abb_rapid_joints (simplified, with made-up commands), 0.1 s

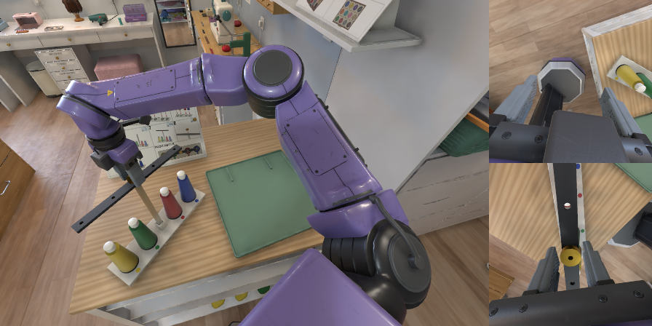R joints 119 18 61 78 93 94 90, 557 -73 289, 0 0 -100, -93 -37 0, 36. L joints 137 66 55 119 74 109 -134, 427 278 313, 0 0 -100, 56 -83 0, 94. Torso joints 769. Base. Camera 109 -53 724, 50 -45 -74, -67 -74 0
T_ROB_R: MoveAbsJ [118.7,18.0,61.2,78.3,92.7,94.4,90.1], v10, fine, tool0;
T_ROB_R: g_MoveTo 35.9;
T_ROB_L: MoveAbsJ [136.8,66.5,55.0,118.8,73.9,109.2,-134.0], v10, fine, tool0;
T_ROB_L: g_MoveTo 94.0;
Set_torso [768.8];
Set_base [0.0,0.0,0.0];

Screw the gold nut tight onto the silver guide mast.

T_ROB_R: MoveAbsJ [118.3,18.1,61.7,78.2,92.1,94.7,56.1], v20, fine, tool0;
